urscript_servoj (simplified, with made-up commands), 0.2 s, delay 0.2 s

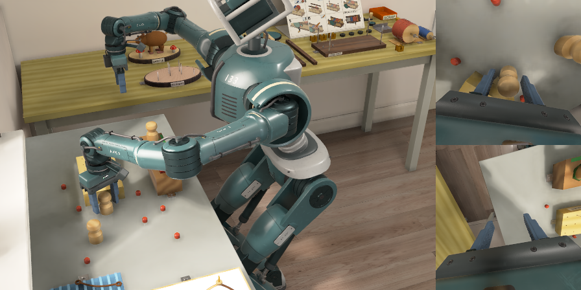R joints 113 77 -97 114 -78 101 -142, 375 -358 175, 0 1 -100, 0 100 1, 64. L joints 91 23 -101 81 93 -80 -6, 518 91 27, 0 0 -100, 90 44 0, 55. Torso joints 252. Base. Camera 588 1346 970, -26 -81 -53, -95 33 -2
right: servoj([1.9714, 1.3420, -1.6975, 1.9954, -1.3681, 1.7696, -2.4767])
right: rq_move(108)
left: servoj([1.5913, 0.3942, -1.7671, 1.4053, 1.6242, -1.3877, -0.1117])
left: rq_move(127)
set_torso([0.252])
set_base([0.000, 0.000, 0.0000])

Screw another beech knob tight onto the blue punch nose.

left: rq_move(196)
